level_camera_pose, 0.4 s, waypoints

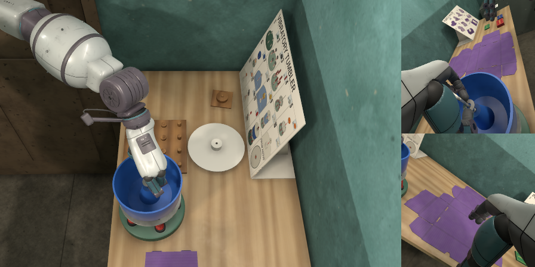R -202 891 94, 0 100 -1, 100 0 8, 119, tips 21 -14 152, 30 130 154, 6 130 154. L -92 921 464, 4 100 -3, -53 5 85, 9, tips 24 -36 133, 27 -76 135, 9 -55 82. Base. Camera 1098, 3 83 55, 100 -3 0
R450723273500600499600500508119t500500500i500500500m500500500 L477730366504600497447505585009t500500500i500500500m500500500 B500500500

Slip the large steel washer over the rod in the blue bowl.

R450723273500600500600500508119 L477732366504600497446505584000t500497498i501504498
